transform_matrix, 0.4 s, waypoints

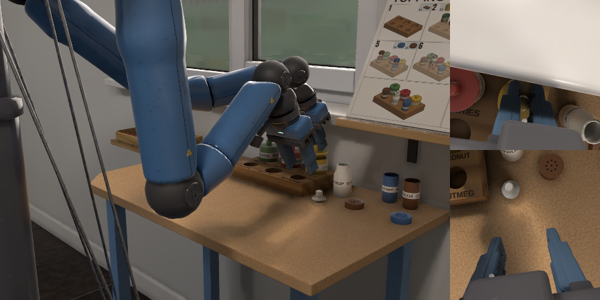R 496 -177 120, 47 1 -88, 2 -100 0, 48. L 703 -70 111, 47 0 -88, 0 -100 0, 14. Base. Camera -406 -889 447, 66 70 -25, 73 -69 -1
right matrix: 0.885 0.021 0.466 0.496 0.020 -1.000 0.007 -0.177 0.466 0.003 -0.885 0.120; gripper: 0.048
left matrix: 0.880 0.004 0.475 0.703 0.004 -1.000 0.001 -0.070 0.475 0.001 -0.880 0.111; gripper: 0.014
base: 0.000 0.000 0.000

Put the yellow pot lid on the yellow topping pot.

left matrix: 0.878 0.004 0.479 0.703 0.006 -1.000 -0.002 -0.070 0.479 0.004 -0.878 0.107; gripper: 0.000
